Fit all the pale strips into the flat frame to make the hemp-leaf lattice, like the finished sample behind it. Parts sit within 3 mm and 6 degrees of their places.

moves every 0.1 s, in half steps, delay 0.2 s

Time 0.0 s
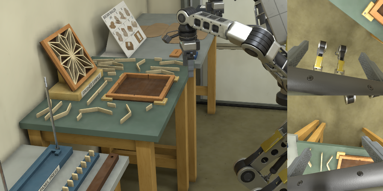C525 R572640714500600500506500400110e631609748 L531654627500600500493500600110e584613580

hold
R500496500 L500496500
R500486500e500486500 L500486500e500486500
R500472500e500472500 L500472500e500470500
R500462500e500462500 L500460500e500460500
R500452500e499458498 L500452500e499458503
R500448500e498456496 L500450500e500458504
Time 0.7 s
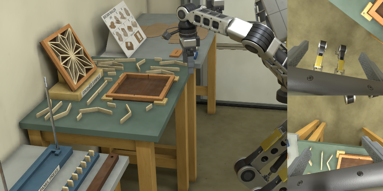C525 R572636714500600500506500400110e631605748 L531650627500600500493500600110e585610580

R500456500e499458498 L500456500e501460502
R500462500e500460500 L500460500e500460500
R500462500e500460500 L500460500e500460500
R500460500e500460500 L500460500e500460500
R500460500e500460500 L500462500e500460500
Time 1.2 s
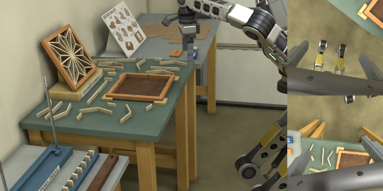C525 R572622714500600500506500400110e631592748 L531636627500600500493500600110e585596581

R500462500e500460500 L500462500e499460498
R500462500e501460502 L500462500e499460498
R500460500e500460500 L500460500e500460500
R500462500e500460500 L500462500e500460500
R500464500e501462502 L500464500e499460498
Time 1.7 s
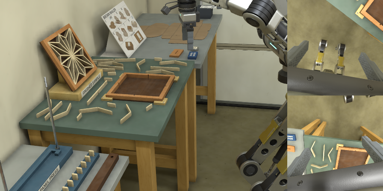C525 R572612714500600500506500400110e631583748 L531626627500600500493500600110e585587581

R500472500e501464506 L500472500e498462496
R500484500e502478504 L500484500e498476496
L500496500
hold
hold
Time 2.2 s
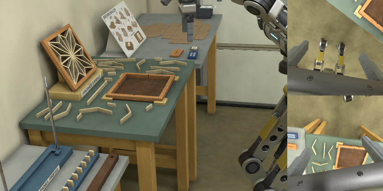C525 R572605714500600500506500400110e631573748 L531619627500600500493500600110e584578580

hold
hold
R504516509500506500460e498514516 L505508498500482500460
R506536519500514500460e504526529 L511516495500462500460
R510558533500524500460 L518526492500442500460
R511574541500532500460 L524534490500424500460
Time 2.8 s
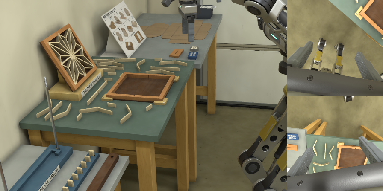C525 R572608715500600500503500400083e631574750 L532620626500600500484500599077e585577580

R514584546500534500464 L527538486500416500470e528478483
R515588548500536500500 L527538486500414500500e524484481
R517588549500538500500e528562538 L527538488500414500500e516494478
R517588547502536499500e532558532 L527540486500414500500e509500472
R515586548502536499500e536550521 L527538486500412500500e508502473
